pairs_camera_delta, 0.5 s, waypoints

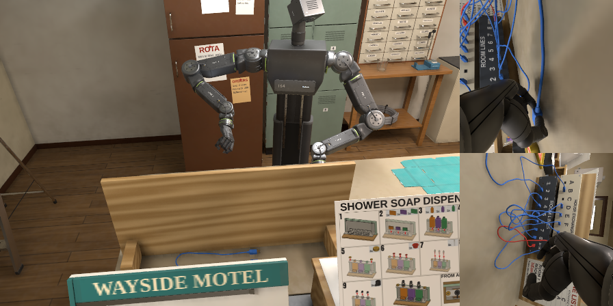R -43 -6 1550, -55 84 0, 62 41 -67, 16, tips 14 19 91, 14 59 91, 5 36 62, -8 34 56, -18 33 50. L 426 182 1554, 52 85 -10, 74 -39 54, 5, tips 14 -26 90, 15 -49 92, 6 -37 53, -8 -34 48, -18 -34 44. Base. Camera 1019, -4 -84 -54

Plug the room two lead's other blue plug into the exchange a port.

R: position x=+0 y=+0 z=+0 thumb thumb_x=+0 thumb_y=-1 thumb_z=+0 index index_x=+0 index_y=+0 index_z=+0 middle middle_x=+0 middle_y=+0 middle_z=+0 ring ring_x=+0 ring_y=+0 ring_z=+0 little little_x=+0 little_y=+0 little_z=+0 | L: position x=-22 y=-79 z=-78 rotation rx=+0.3 ry=+5.8 rz=+3.8 grip=-5 thumb thumb_x=+1 thumb_y=-11 thumb_z=-5 index index_x=+2 index_y=+10 index_z=-7 middle middle_x=+0 middle_y=-1 middle_z=-1 ring ring_x=-1 ring_y=-1 ring_z=-1 little little_x=+0 little_y=+0 little_z=+0 | base forward=+0 left=+0 turn_left=+0.0
